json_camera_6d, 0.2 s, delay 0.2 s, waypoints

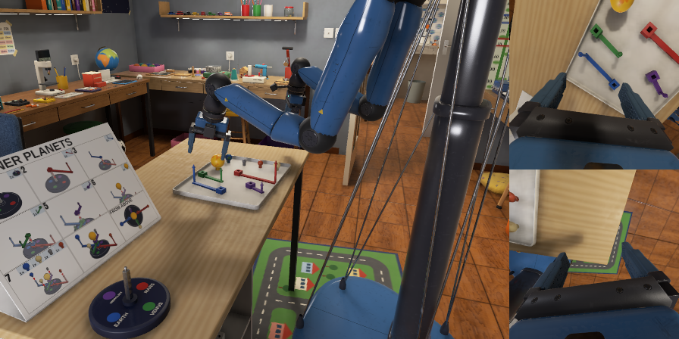R 142 -194 1524, -14 87 47, -10 -49 87, 94. L -150 -57 1180, -21 79 57, 97 21 7, 94. Base. Camera 535, 2 -93 -38
{"right": {"position": [0.142, -0.194, 1.524], "rotation": [-0.985, -0.080, -0.156, -0.098, -0.486, 0.868], "gripper": 0.094}, "left": {"position": [-0.150, -0.057, 1.180], "rotation": [0.069, -0.568, 0.820, 0.974, 0.215, 0.067], "gripper": 0.094}, "base": [0.000, 0.000, 0.000]}

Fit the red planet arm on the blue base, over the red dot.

{"right": {"position": [0.142, -0.194, 1.524], "rotation": [-0.985, -0.079, -0.156, -0.098, -0.486, 0.868], "gripper": 0.094}, "left": {"position": [-0.110, -0.049, 1.234], "rotation": [0.732, -0.222, 0.644, 0.640, 0.547, -0.539], "gripper": 0.064}, "base": [0.000, 0.000, -0.001]}
